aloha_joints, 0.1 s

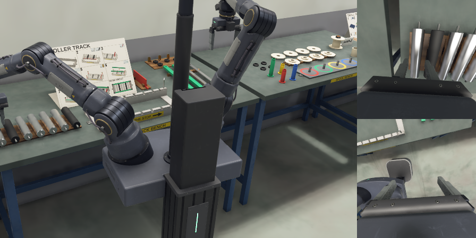R joints 14 -13 4 94 -19 95 -12, 294 -361 402, 0 0 -100, 0 -100 0, 110. L joints 31 51 -14 51 -5 65 -30, 514 573 80, 0 0 -100, 12 -99 0, 43. Torso joints 581. Base. Camera -1126 573 981, 77 -40 -49, -43 -90 6
[0.544, 0.894, -0.241, 0.899, -0.090, 1.142, -0.528, 0.39, 0.245, -0.222, 0.078, 1.637, -0.329, 1.660, -0.209, 1.00, 0.581, 0.000, 0.000, 0.000]

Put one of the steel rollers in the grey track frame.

[0.549, 0.912, -0.239, 0.892, -0.089, 1.130, -0.529, 0.39, 0.245, -0.221, 0.078, 1.636, -0.329, 1.661, -0.208, 1.00, 0.581, 0.000, 0.000, 0.000]
